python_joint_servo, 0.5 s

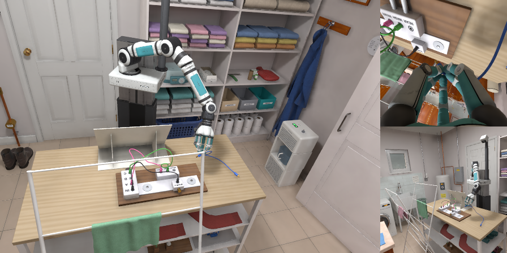R joints -64 59 78 -57 39 35, 490 570 165, 60 1 -80, 22 96 18, 9, tips 0 -13 147, 12 -4 147, 8 9 146, -8 10 147, -12 -4 147. Torso joints 858. Base. Camera 1595 550 1096, -82 -5 -57, -14 98 12
arm.servo_j([-1.111, 1.024, 1.358, -0.992, 0.687, 0.602])
arm.gripper.move(0.009)
arm.move_thumb(0.000, -0.013, 0.147)
arm.move_index(0.012, -0.004, 0.147)
arm.move_middle(0.008, 0.009, 0.146)
arm.move_ring(-0.008, 0.010, 0.147)
arm.move_little(-0.012, -0.004, 0.147)
torso.move(0.858)
base.move(0.000, 0.000, 0.000)

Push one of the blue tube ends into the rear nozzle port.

arm.servo_j([-1.088, 1.024, 1.435, -1.159, 0.770, 1.381])
arm.gripper.move(0.000)
arm.move_thumb(0.000, -0.013, 0.146)
arm.move_index(0.012, -0.003, 0.147)
arm.move_middle(-0.003, 0.011, 0.144)
arm.move_ring(0.004, 0.004, 0.141)
